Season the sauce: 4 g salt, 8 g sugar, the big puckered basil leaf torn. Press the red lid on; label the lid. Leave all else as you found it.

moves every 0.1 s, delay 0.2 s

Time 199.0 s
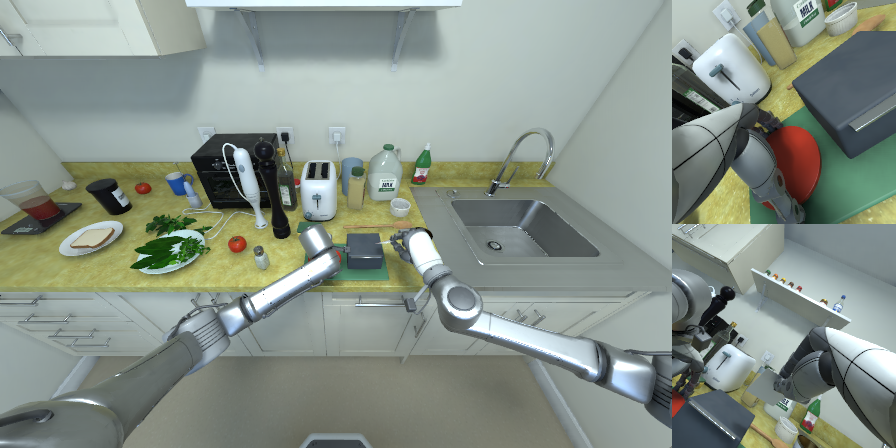C541 R540616364475557578483418555000t518544634i519555635m507548568r489546560e633605268 L490661386502600501499501400104t508516629i525382632m506377630r489383630e424627301 E500541

Rt501524489 Lt499495501
Rt501524489 Lt498495501
Rt501524489 Lt498495501r501504501
Rt501524489 Lt498495501
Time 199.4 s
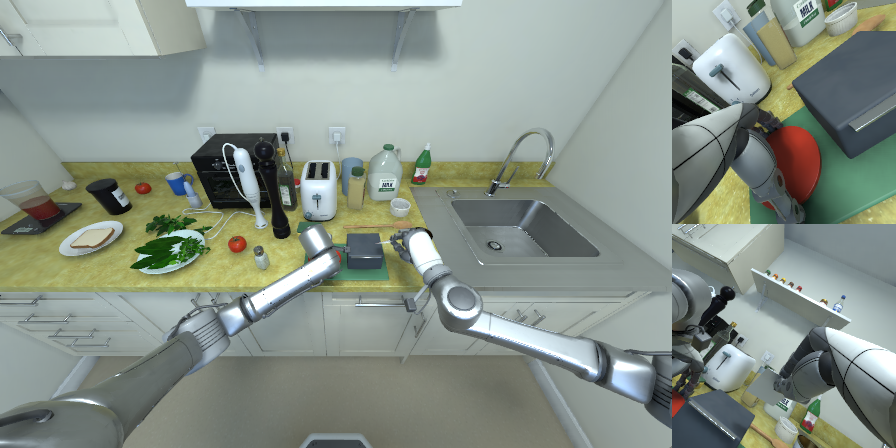C541 R540616364475557578483418555000t518545633i518555635m507548568r489546560e633605268 L490661386502600501499501400104t508516629i525382632m506377630r489383630e424627301 E500541

Rt501524490 Lt498495501
Rt501524490 Lt498495501
Rt501524490 Lt498495501
Rt501524489 Lt498496501i500503501
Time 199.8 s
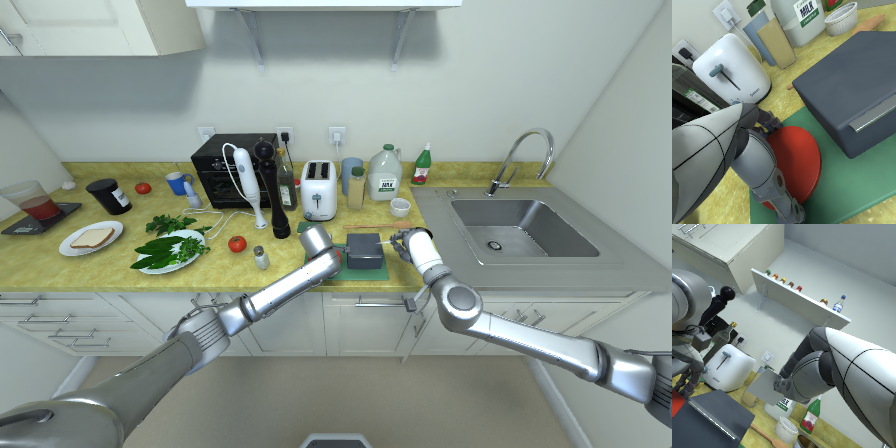C541 R540616364475557578483418555000t518545634i518555635m507548568r489546560e633605268 L490661386502600501499501400104t508516629i525382632m506377630r489384630e423627301 E500541

Rt501524489 L499501498t498497500m500505502
Rt501524489 L499499498t498498499i500502500
Rt501523490 L499496498t498499499
Rt501523490 L499493499t498499500m500504501e499495505
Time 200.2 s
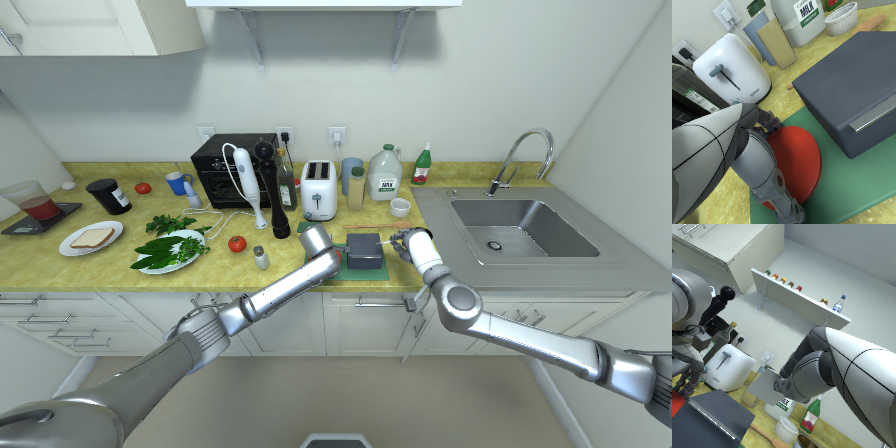C541 R540616364475557578483418555000t518545634i518555635m507548568r489546560e633605268 L490661385502600501499501400104t508516629i525382632m506377631r489384630e423627300 E500541

Rt501523490 L499488499t498500500i500501500r500503501e498493506
Rt501523489 L499482499t498500500
Rt501523489 L499477499t498499500r500502500
Rt501523490 L499474499t498499500
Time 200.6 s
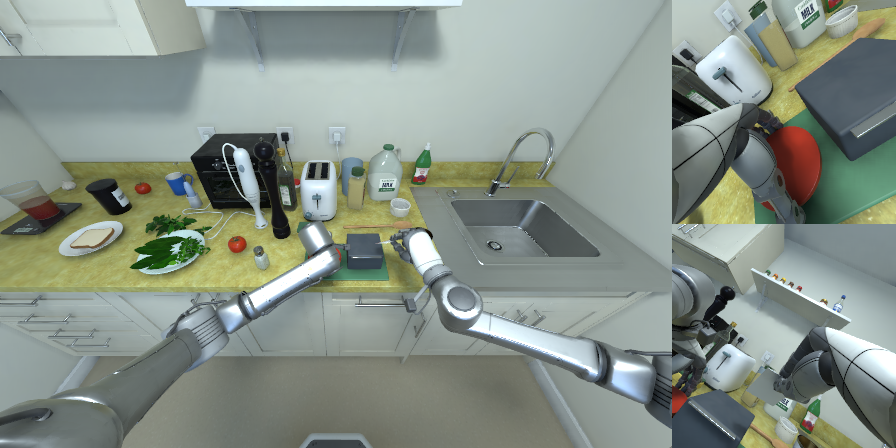C541 R540616364475557578483418555000t518545634i518555635m507548568r489546560e633605268 L490657385503600500499500400104t508518628i525383631m506381632r489384631e423625302 E500541

Rt500524490 L498467497t498498500
Rt500524490 L497461495501500500500t498498500r501500500
R499499499t501524490 L496458492502500500500t498498500
Rt501524489 L495457489503500500500t498499500i499500501e495490509
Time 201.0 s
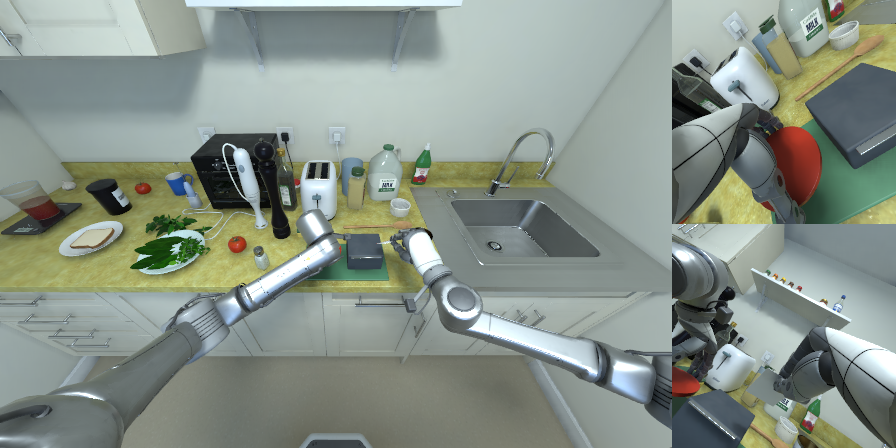C541 R540617364475557578483418555000t518544634i519555635m507548568r489546560e633605268 L489644384503600501499501400104t508518628i525383631m506381632r489384630e422623305 E500541

Rt501524489 L494457486503500500500t498499500e494490509
Rt500524489 L494459484503500500500t498499500r500502500e495491508
Rt500523490 L493460484503500500500t498498500i500501500m500501500
Rt500523490 L493460485504500500500t498498501r500501500
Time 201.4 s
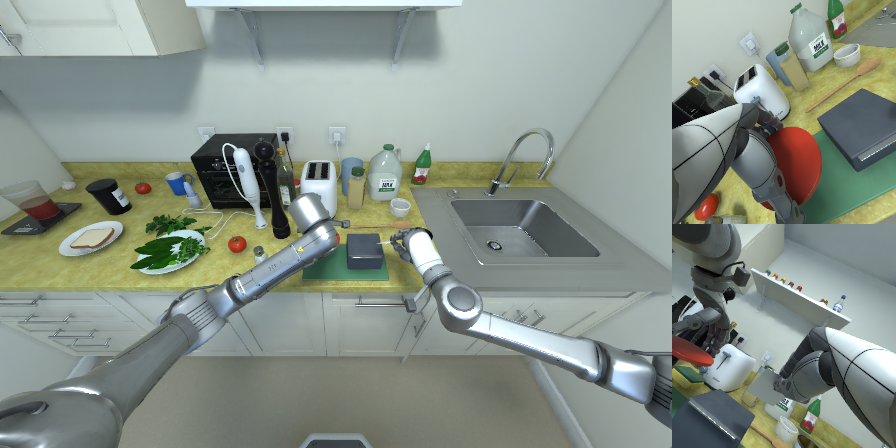C541 R540616364475557578483418555000t518545634i518555635m507548568r489546560e633605268 L487627380503600505499505400104t508518628i525382632m506381632r489384630e420619308 E500541

Rt500523490 L494465487503500501500t498498501
Rt500523490 L496473489502500501500t498499500
Rt500523490 L497484493501500500500t499499500
Rt500523490 Lt499499500
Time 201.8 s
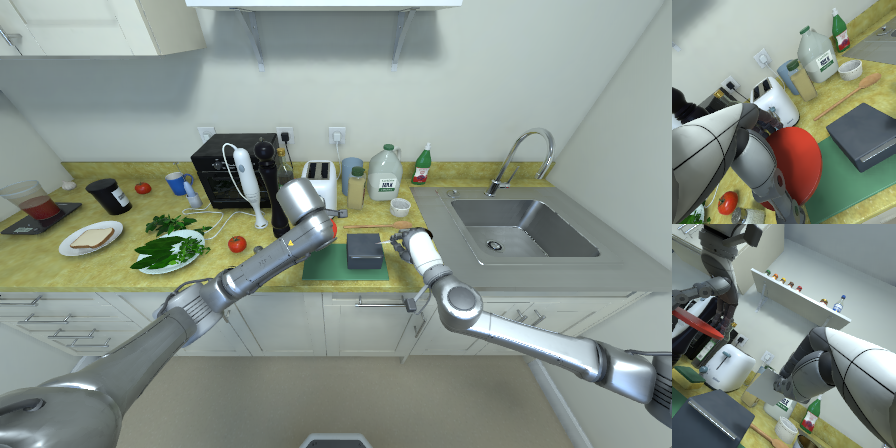C541 R540616364475557578483418555000t518545634i518555635m507548568r489546560e633605268 L485613375502599510499510401104t508517629i525382632m506381632r489383630e420616310 E500541

Rt500523490 Lt499498500
Rt500523490 Lt499498500
Rt500523490 Lt499499500
Rt500523490 Lt499499500
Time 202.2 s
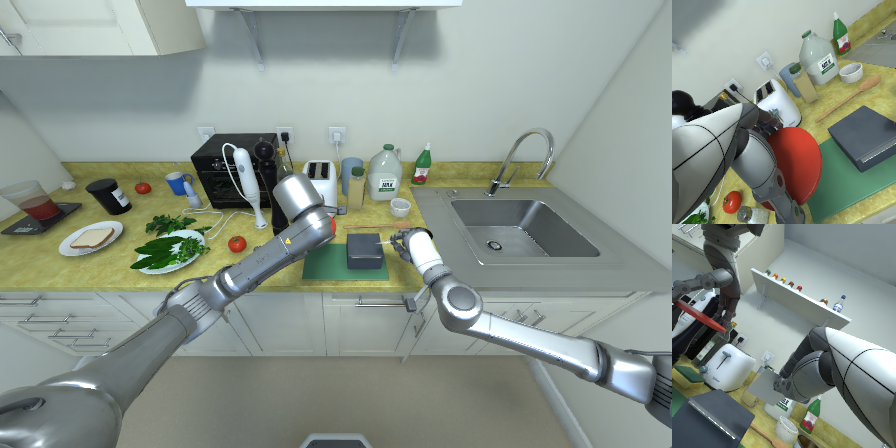C541 R540616364475557578483418555000t518545634i518555635m507548568r489546560e633605268 L485612374503599510499510401104t508517628i525382632m506381632r489383630e420616311 E500541

Rt500523490i505471485 Lt499499500
Rt500523490 Lt499499500
Rt500523489 Lt499499501
Rt500523489 Lt499499501 B500501500
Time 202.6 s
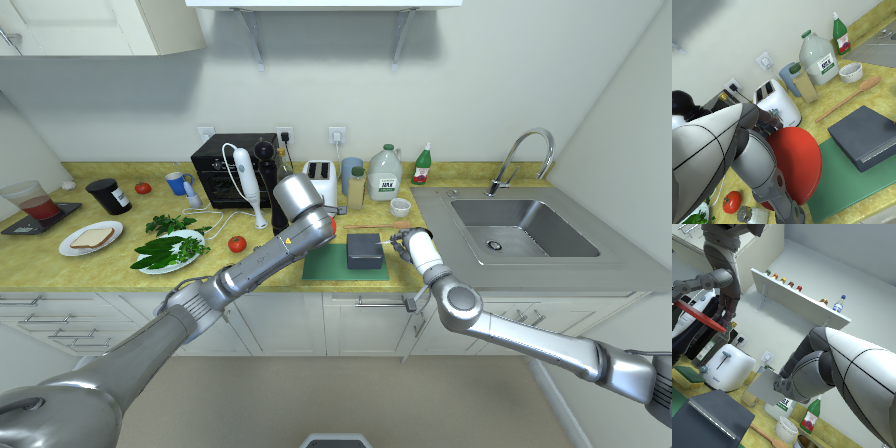C541 R540616364475557578483418555000t518545634i519555635m507548568r489546560e633605268 L485612374503599510499510401104t508517628i525382632m506381632r489383630e420616311 E500541

Rt500523489 Lt499498501 B502504501
Rt500524490 Lt499498500 B504508502
Rt500524490 Lt499498500i500501501 B506513504
Rt500524490 L497500500t499499500 B507519505
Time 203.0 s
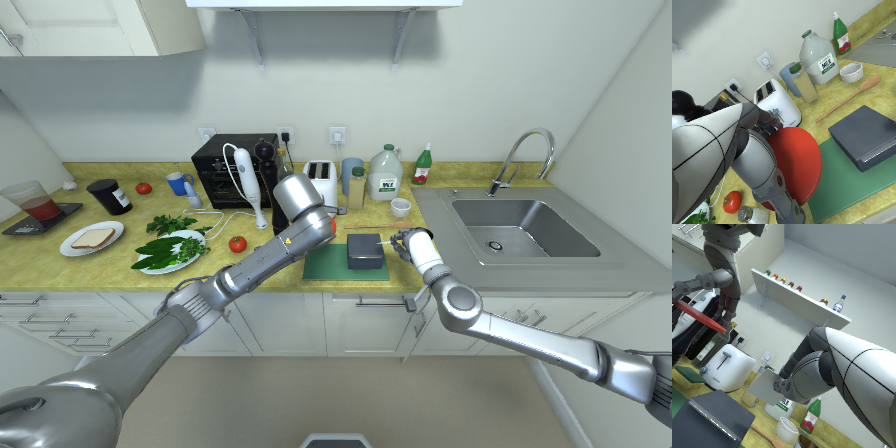C541 R539616364475557578483418555000t518544633i519554635m507548568r489546560e632605269 L485612375502599510499510401104t508517629i525382632m506381632r489383630e419616311 E500541

Rt500524490 Lt499499501 B510524507
Rt500524489 Lt499499500 B512529508
Rt500524489 Lt499498500 B514533509
Rt500524489 Lt499498500 B515537510
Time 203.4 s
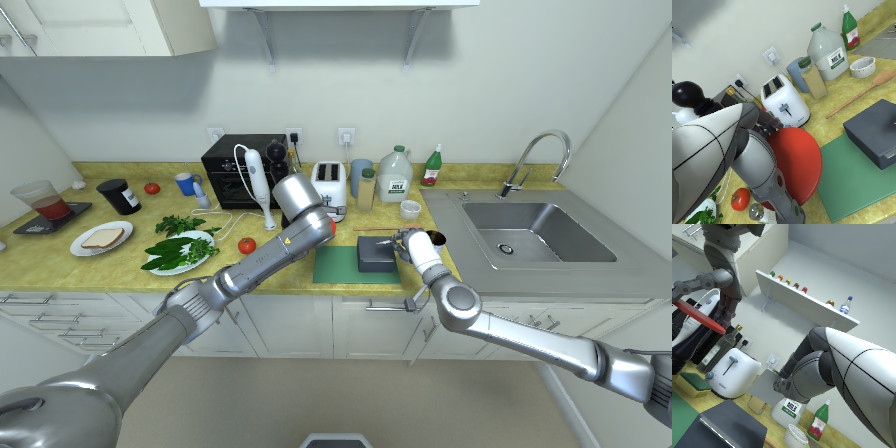C541 R539616364475557578483418555000t518544634i519554635m507548568r489546560e632605269 L485612375503599510499510401104t508517629i525382632m506381632r489383630e419616311 E500541

Rt500523489 Lt499499500 B517541511
Rt500523489 Lt499499500 B519546512
Rt500523490 Lt499499500 B520550513
Rt500524490 Lt499499501 B522553515
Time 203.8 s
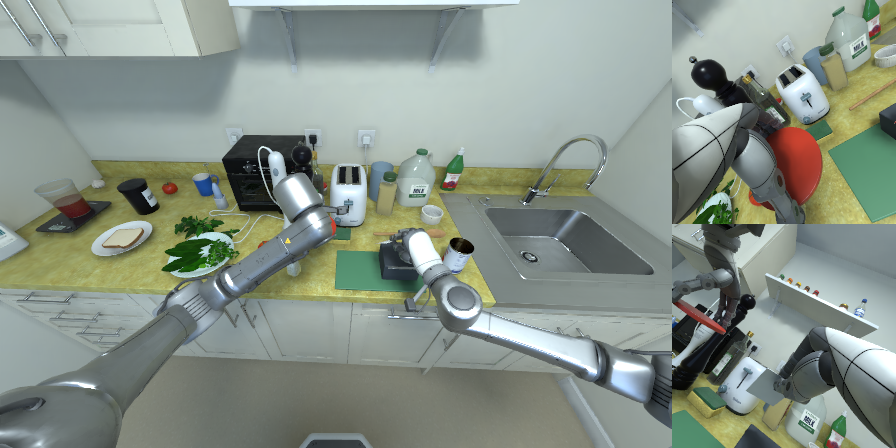C541 R539616364475557578483418555000t518544633i519554635m507548568r489546560e632605269 L485612374502599510499510401104t508517629i525382632m506381632r489383630e419616311 E500541

Rt500524490 Lt499499501 B523556516
Rt500524490 B524560517
Rt500524489 B525563517
Rt500524489 B526565518
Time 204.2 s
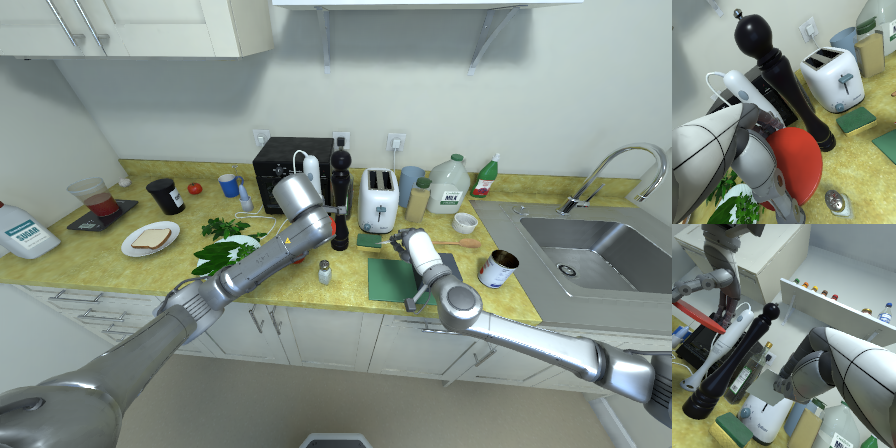C541 R539616364475557578483418555000t518544634i519554635m507548568r489546560e632605268 L485612374503599510499510401104t508517629i525383632m506381632r489383630e419616311 E500541

Rt500524489 B527567518
Rt500524489 B528569519
Rt500523490 B529571519
Rt500523490 B529572520
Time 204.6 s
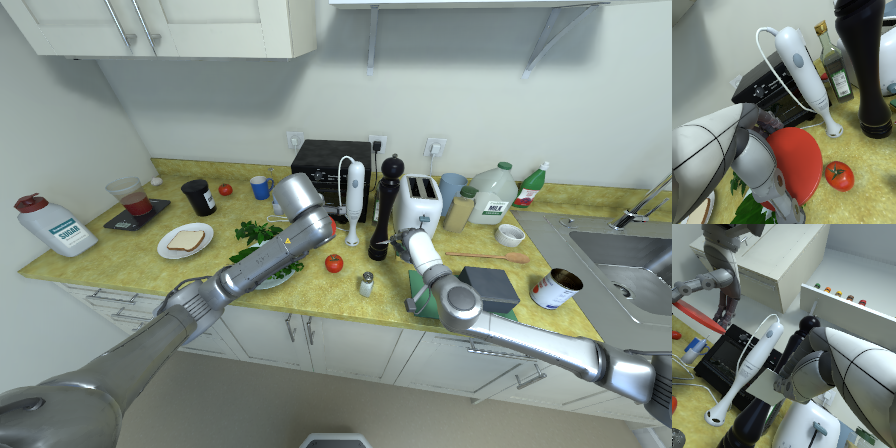C541 R540616364475557578483418555000t518544634i519554635m507548568r489546560e633605268 L485612374503599510499510401104t508517629i525383632m506381632r489383630e419616311 E500541

Rt500523490 Li499501500 B529573520
Rt500524489 B530573520
Rt500523489 Lm500502501 B530574520
Rt500523489 B530574520
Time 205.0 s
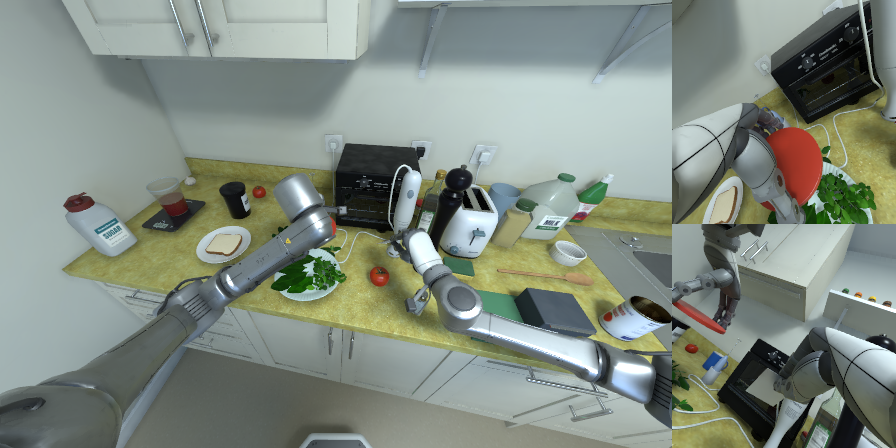C541 R540616364475557578483418555000t518544634i519554635m507548568r489546560e633605268 L485612374503599510499510401104t508517629i524383632m506381632r489383630e420616311 E500541

Rt500523490 B529573520
Rt500524490 Lt500498500i500501500m500501500r500501500 B529571520
Rt500524490 Lt500498500 B528571519
Rt500524490 B528569519
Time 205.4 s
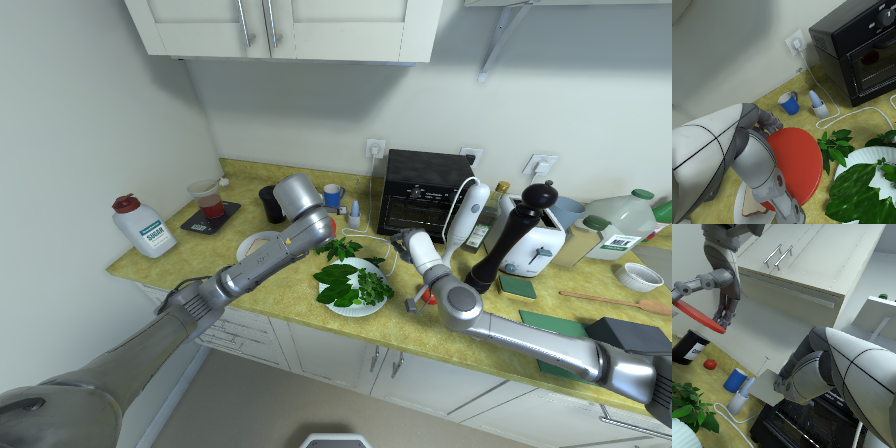C541 R540616364475557578483418555000t518544633i519554635m507548568r489546560e633605268 L485612374503599510499510401104t508517629i524383632m506381632r489384630e420616310 E500541

Rt500524490 B527568518
Rt500524489 B527565518
Rt500524489 B525563517
Rt500524489 B524559517
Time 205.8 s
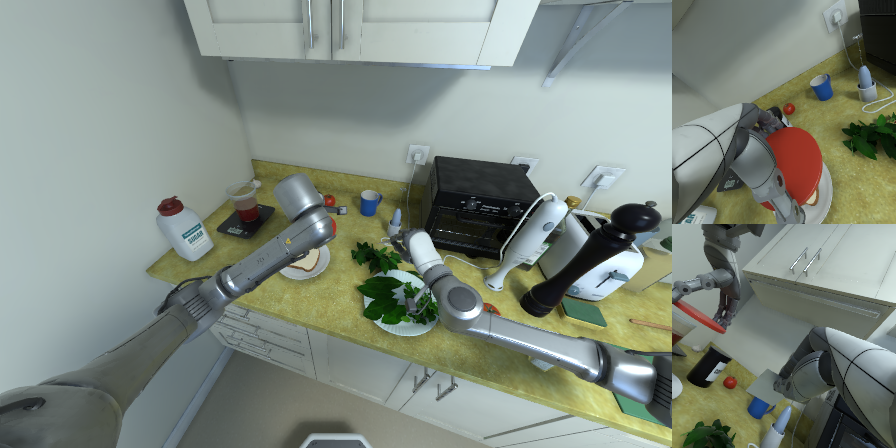C541 R540616364475557578483418555000t518544634i519554635m507548568r489546560e633605268 L485612374503599510499510401104t508517629i525383632m506381632r489383629e420616310 E500541

Rt500524489 B523557516
Rt500523489 B522553514
Rt500523489 B520550513
Rt500523490 B519546512
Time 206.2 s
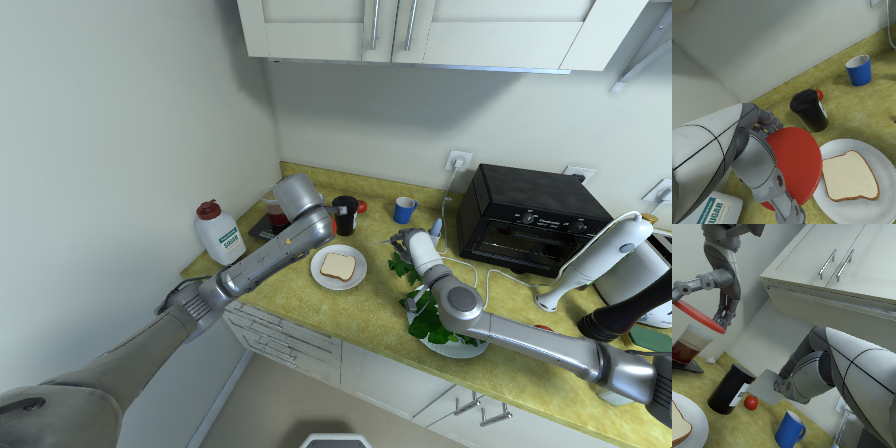C541 R540616363475557578483418555000t518544633i519554635m507548568r489546560e633605268 L485612374503599510499510401104t508517629i525383632m506381632r489383629e420616310 E500541

Rt500524490 B517542512
Rt500524490 B516537511
Rt500524490 B514533509
Rt500524490 B512528507
